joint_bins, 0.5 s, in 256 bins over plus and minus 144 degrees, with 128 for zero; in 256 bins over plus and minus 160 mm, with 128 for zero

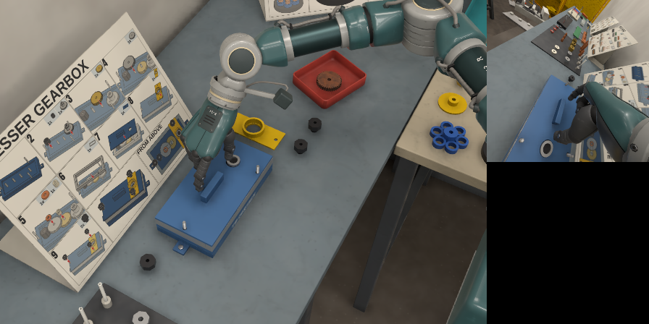R joints 89 45 -99 85 121 -56 -57, 569 -102 94, 0 1 -100, 10 100 1, 50, tips 15 2 125, 14 90 125, 7 45 64, -10 42 58, -22 41 52. Torso joints 700. Base. Camera 171 486 1043, 30 -53 -79, -87 -50 0

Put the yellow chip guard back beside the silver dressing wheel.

137 140 116 139 102 143 178 137 128 129 128 128 128 128 128 128 133 128 128 132 128 127 132 131 128 128 128
